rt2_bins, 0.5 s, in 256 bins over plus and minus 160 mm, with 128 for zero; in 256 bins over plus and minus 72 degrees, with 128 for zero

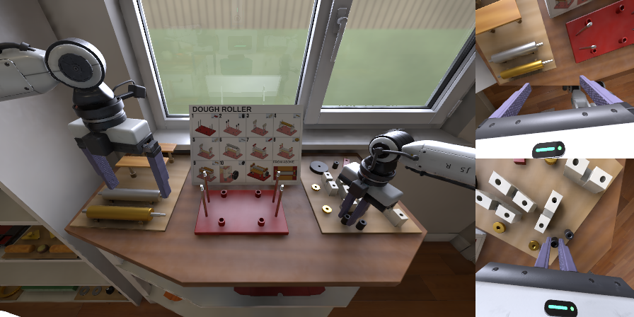R 567 -186 896, 0 0 -100, -74 -68 0, 19. L 360 340 1063, 0 0 -100, 12 -99 0, 128. Head 18 38. Camera 152 27 1374, 75 25 -61, 31 -95 0

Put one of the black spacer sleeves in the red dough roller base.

0 119 163 175 128 128 128 255 128 128 128 128 128 128 0 128 128
